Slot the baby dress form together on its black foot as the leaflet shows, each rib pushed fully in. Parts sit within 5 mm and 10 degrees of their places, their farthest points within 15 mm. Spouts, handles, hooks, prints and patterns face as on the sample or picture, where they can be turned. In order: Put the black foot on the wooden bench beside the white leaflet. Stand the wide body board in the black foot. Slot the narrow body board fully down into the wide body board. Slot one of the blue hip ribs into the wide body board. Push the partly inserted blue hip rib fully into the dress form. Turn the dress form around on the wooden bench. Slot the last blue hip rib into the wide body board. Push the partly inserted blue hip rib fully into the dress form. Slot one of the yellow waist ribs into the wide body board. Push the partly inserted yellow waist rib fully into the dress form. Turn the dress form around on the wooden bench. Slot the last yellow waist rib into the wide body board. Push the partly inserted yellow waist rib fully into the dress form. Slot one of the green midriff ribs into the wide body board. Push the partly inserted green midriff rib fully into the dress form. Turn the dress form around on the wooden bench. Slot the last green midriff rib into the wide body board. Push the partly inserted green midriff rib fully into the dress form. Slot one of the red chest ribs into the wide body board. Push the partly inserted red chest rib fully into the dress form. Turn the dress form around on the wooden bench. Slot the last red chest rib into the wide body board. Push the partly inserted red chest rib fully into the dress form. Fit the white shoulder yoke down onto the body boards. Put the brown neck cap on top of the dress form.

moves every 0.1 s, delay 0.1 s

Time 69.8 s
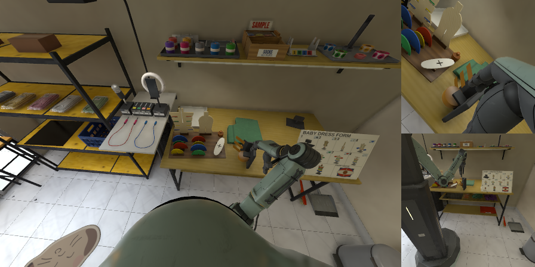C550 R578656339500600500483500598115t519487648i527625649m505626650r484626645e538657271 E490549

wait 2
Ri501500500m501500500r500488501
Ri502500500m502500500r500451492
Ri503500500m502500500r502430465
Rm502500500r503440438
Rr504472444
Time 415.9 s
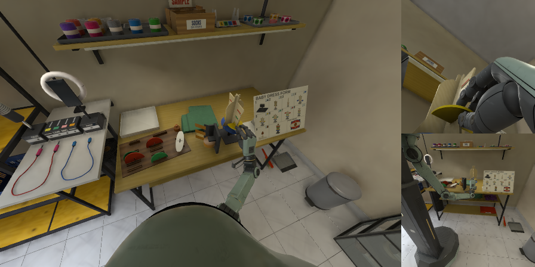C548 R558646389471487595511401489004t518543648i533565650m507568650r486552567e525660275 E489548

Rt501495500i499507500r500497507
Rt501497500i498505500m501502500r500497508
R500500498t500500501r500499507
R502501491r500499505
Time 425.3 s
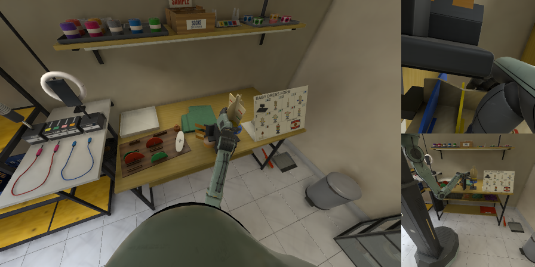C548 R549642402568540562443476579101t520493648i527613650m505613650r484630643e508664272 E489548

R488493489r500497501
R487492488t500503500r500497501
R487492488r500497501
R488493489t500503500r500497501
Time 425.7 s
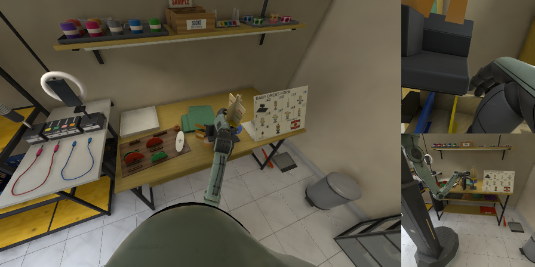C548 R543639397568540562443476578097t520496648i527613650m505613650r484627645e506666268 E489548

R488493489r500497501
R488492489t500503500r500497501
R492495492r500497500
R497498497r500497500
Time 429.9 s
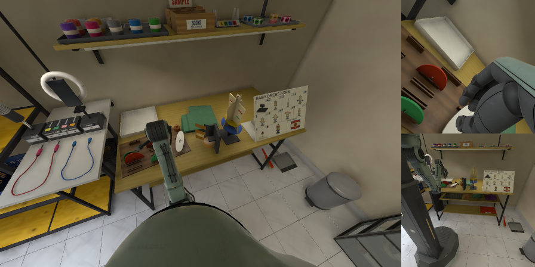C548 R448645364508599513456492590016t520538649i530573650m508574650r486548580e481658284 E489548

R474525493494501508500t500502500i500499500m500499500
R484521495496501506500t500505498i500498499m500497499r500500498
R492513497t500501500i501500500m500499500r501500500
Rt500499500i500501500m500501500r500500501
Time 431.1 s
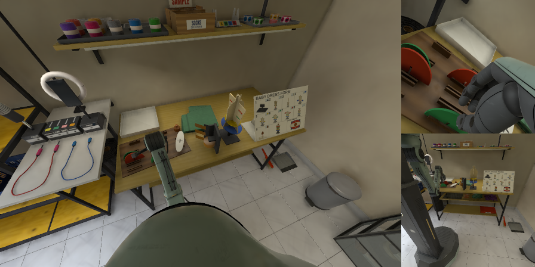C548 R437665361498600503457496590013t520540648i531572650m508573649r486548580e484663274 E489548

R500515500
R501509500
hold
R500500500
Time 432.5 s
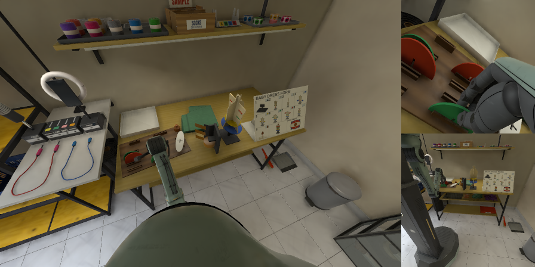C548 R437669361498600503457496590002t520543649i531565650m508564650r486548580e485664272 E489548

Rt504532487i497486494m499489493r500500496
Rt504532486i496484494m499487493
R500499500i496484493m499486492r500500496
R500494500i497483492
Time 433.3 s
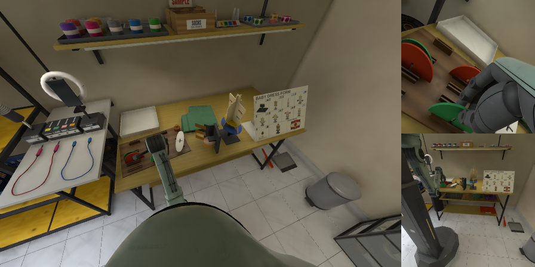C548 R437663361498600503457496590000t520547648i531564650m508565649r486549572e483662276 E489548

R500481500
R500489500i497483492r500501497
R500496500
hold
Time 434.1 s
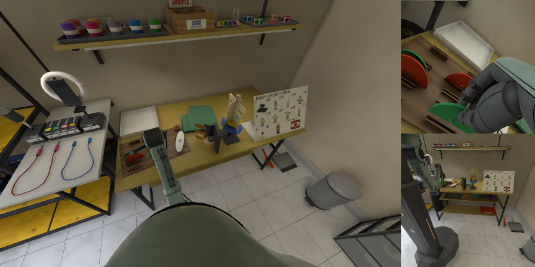C548 R438656361498600503457496590000t520547648i531563650m507565649r486552567e482660280 E489548

R523470501506498503500
R531465501508497505500
R536464502509497506500
R540466502510497505500
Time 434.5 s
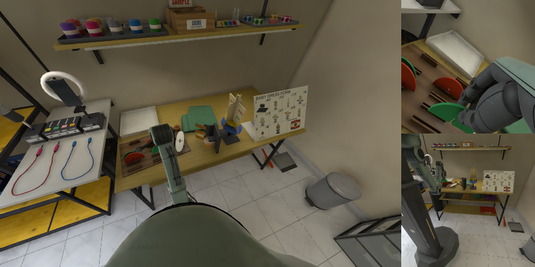C548 R450640362490598515454482587000t520547648i531563650m507565649r486552567e487660283 E489548

R543469501511497505500
R545471501511497505500
R546474501510498505500
R547477501510499505500
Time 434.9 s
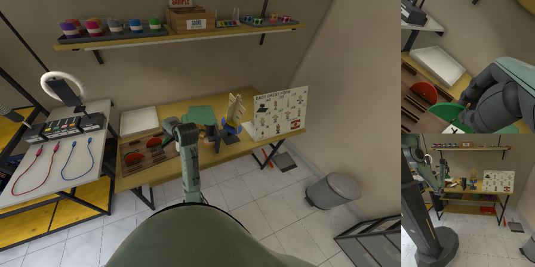C548 R467628363483594529452466581000t520547648i531563650m507565649r486552567e499660284 E489548

R549482500510500504500
R550485500510501504500
R551489500509502504500
R552493500508502504500
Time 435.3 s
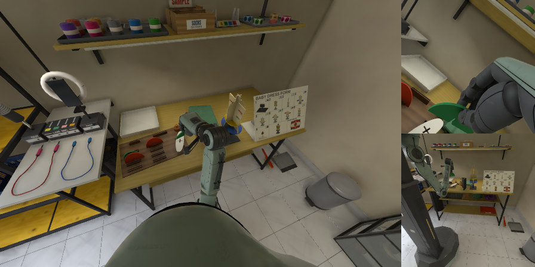C548 R489620364477587543455451574000t520547648i531563650m507565649r486552567e511661280 E489548

R553497500507503503500
R553498499506504503500
R553500499506504504500
R553501499506504504500
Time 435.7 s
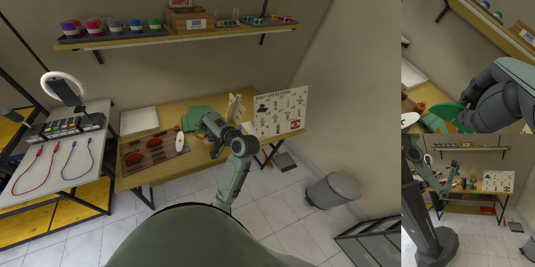C548 R515618364473579555462439570000t520547648i531563650m507565649r486552567e520662274 E489548

R552502499506504503500
R552503500506505503500
R552504501506505504500
R552504502506505504500
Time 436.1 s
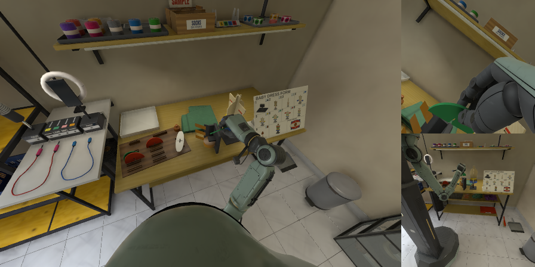C548 R535619364473573562469432567000t520547648i531563650m507565649r486552567e526662269 E489548

R552504506506505504500
R549504512505505504500
R540504523504504503500
R528503533503503502500i495483492
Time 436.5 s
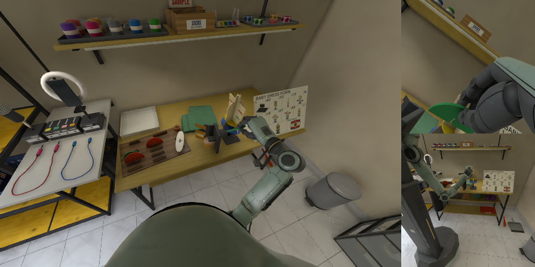C548 R557620368472566570479425562000t520547648i531563650m507565649r486552567e533659270 E489548

R515502534502502501500
R505500528
R500499516
hold
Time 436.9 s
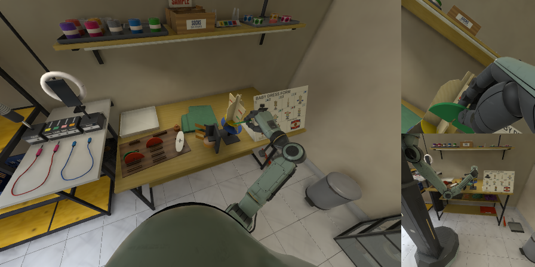C548 R564620381472563572481423561000t519547648i530564650m507564649r486552567e537656276 E489548

hold
hold
hold
hold
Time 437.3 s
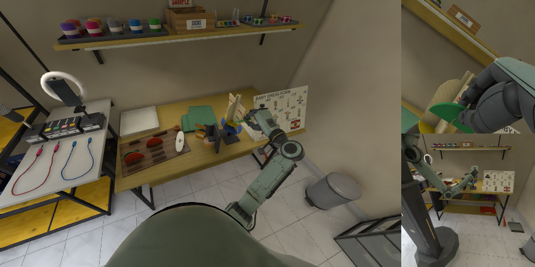C548 R563620382473564572481423561000t519547648i530564650m507564649r486552567e537656276 E489548

R499500500
hold
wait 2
R501502499502499500500
R501505499503498501500
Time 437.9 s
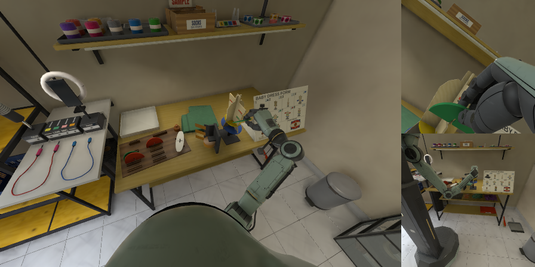C548 R563621381472562573480422559000t519547648i530564650m507564649r486552567e536656276 E489548

R500507501503498501500
R499508505
R497507508
R496505510499500499500
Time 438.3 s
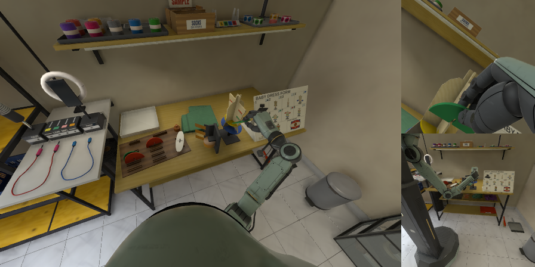C548 R563624383471560574480420557000t519547648i530564650m507564649r486552567e535656275 E489548

R496504512498500499500
R496503512497500499500
R497503508
hold
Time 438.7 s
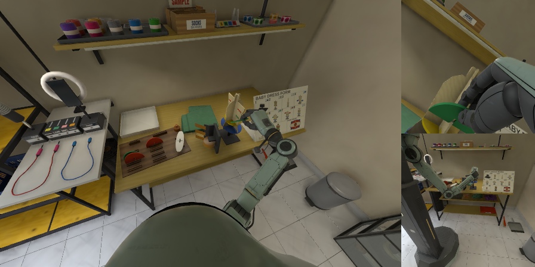C548 R561625388472563572479423560000t519547648i530564650m507564649r486552567e536655278 E489548

hold
R499500500
hold
R499502503
R498504505
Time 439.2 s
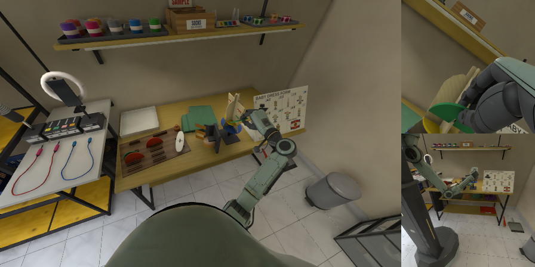C548 R561625388472563572479423560000t519547648i530564650m507564649r486552567e535655278 E489548

R497505506
R497505506502500500500
R498505504508500503500
R499505501513500505500
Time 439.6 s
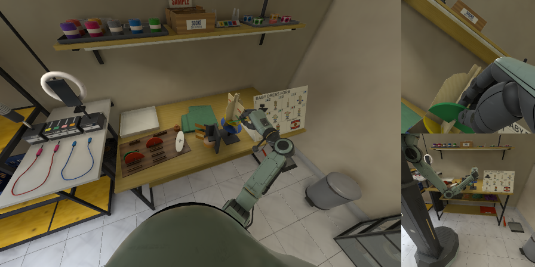C548 R560627390471561574479421557000t519547648i530564650m507564649r486552567e534656277 E489548

R500507499516500506500
R501508498517500506500
R501510498517501507500
R500510499517500507500
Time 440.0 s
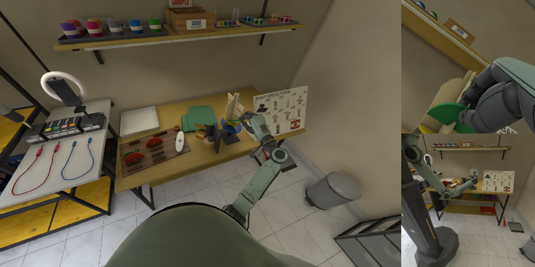C548 R560628389467539586487408537000t519547648i530564650m507565649r486552567e529660273 E489548

R500510500517500506500
R500510501517500506500
R499511502516500507500
R499511503516500507500
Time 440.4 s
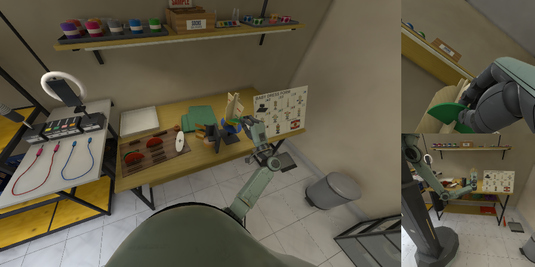C548 R561630388464513592496401512000t519547648i530564650m507565649r486552567e527660272 E489548

R499511504517500506500
R499511504516500505500
R499511504509500504500
R499508502
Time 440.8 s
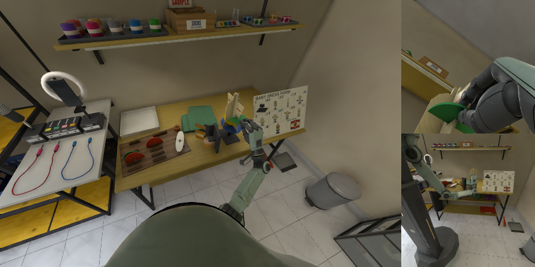C548 R561633388464488593505401489000t519547648i530564650m507565649r486552567e529658277 E489548

R500502498498500499500
R502496494495500498500
R503496495
hold
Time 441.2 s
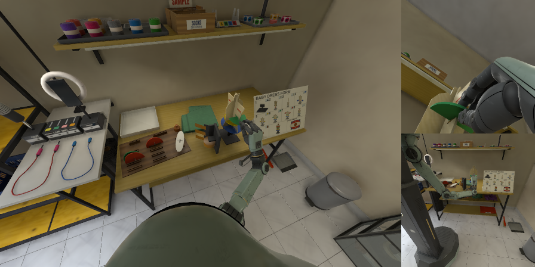C548 R561634387464491593504400492000t519547648i530564650m507565649r486552567e528659275 E489548

hold
hold
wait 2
R501499498
hold
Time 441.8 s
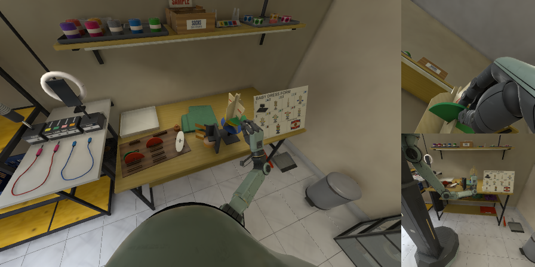C548 R561633387464491593504400492000t519547648i530564650m507565649r486552567e528659274 E489548

hold
hold
Rt501516494i498491496m500493496
Rt501500500i500499500m500499500
Rt500499500i500501500m500501500
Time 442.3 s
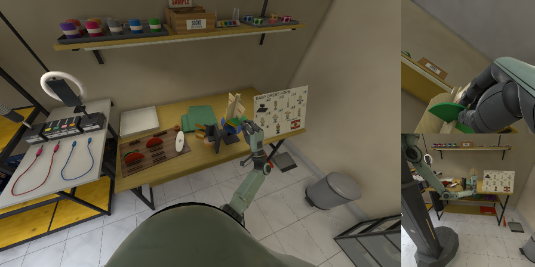C548 R562633386464491593504400492000t519546648i530565650m507565649r486552567e528659274 E489548

hold
Rt500500499i500501500m500501500
Ri500501500m500501500
Rt500496500i500505500m500505500r500500501
Rt500495501i500506500m500505500r500498505
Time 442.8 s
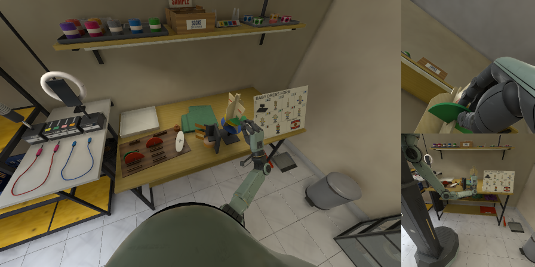C548 R562633386464491593504400492005t519543648i530567650m507568650r486552567e528659274 E489548

Rm501504500r500499506
Rt500499500i501502500m501502500r500499506
R501500495r500499506
R504500485499501499500r500498505
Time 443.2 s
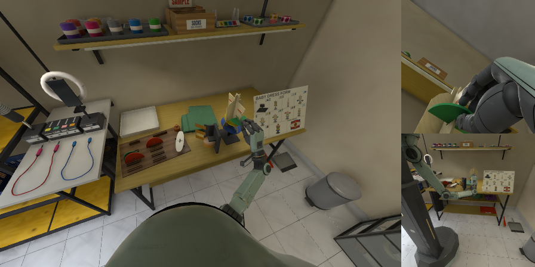C548 R562633386464491593504400492012t519540648i531572650m508572650r486550575e528660274 E489548

R504498475498503496500r500498505
R501494469496506491500
R495491471494509488500
R490490480492510486500
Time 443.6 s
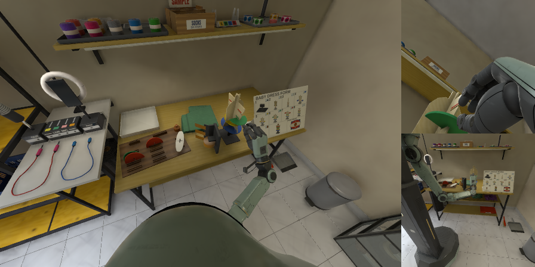C548 R562632374472501596492400499012t519540648i531572650m508572650r486548580e522664263 E489548

R486491488492510486500
R484492493493510486500
R483493496493509485500
R483493497492509485500
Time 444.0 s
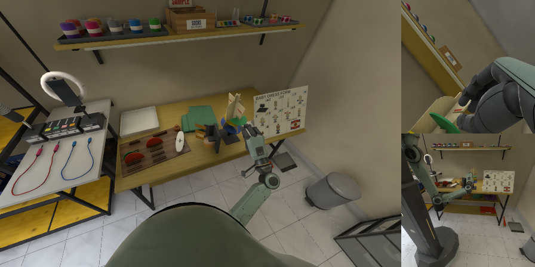C548 R557629370489518598471405514012t519540648i531572650m508572650r486548580e514667256 E489548

R483493498492510486500
R483494499493510486500
R483494501493509485500
R483495503492509485500
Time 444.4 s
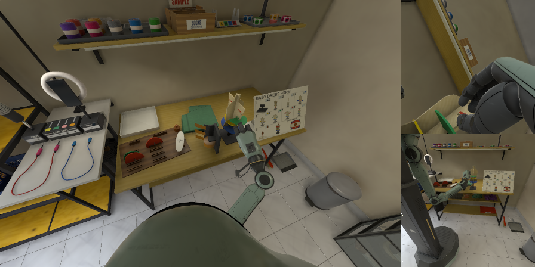C548 R550627370509530595454417530012t519540648i531572650m508572650r486548580e508668251 E489548

R483496504492509485500
R484497505492509485500
R485497506492508485500
R486498508492508484500
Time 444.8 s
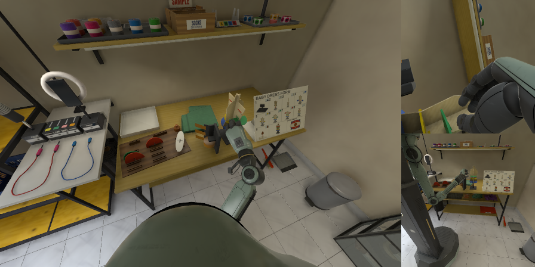C548 R543625372532537587441436549012t519540648i531572650m508572650r486548580e505669250 E489548

R487499510492509484500
R487500511492509485500
R488501511492508485500
R490501512491508485500
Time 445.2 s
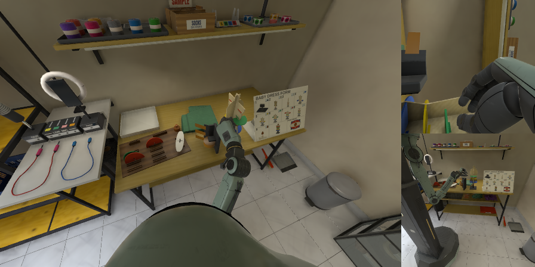C548 R539625376550537578436455562012t519540648i531572650m508572650r486548580e504668253 E489548

R491501514491509485500
R493502515492509485500
R495503516492509485500
R498504517492509486500
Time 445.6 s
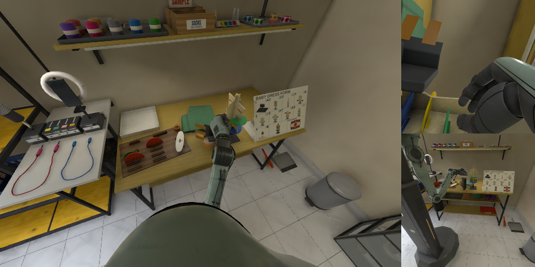C548 R537626382568533566438478575012t519540648i531572650m508572650r486548580e504667261 E489548

R503506517493509488500
R508506517494507490500
R508505513496504494500
hold
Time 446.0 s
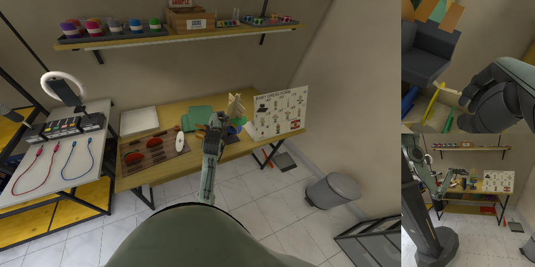C548 R540628389579528555444494583012t519540648i531572650m508572650r486548580e503666269 E489548

hold
hold
R500500500
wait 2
R500501501
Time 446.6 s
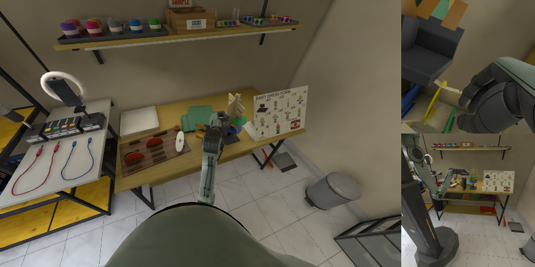C548 R540628389579528555444494583012t519540648i531572650m508572650r486548580e503666269 E489548

hold
hold
hold
Rt500497501i500505500m500501500
Rt500478504i501527501m501515502r500500507
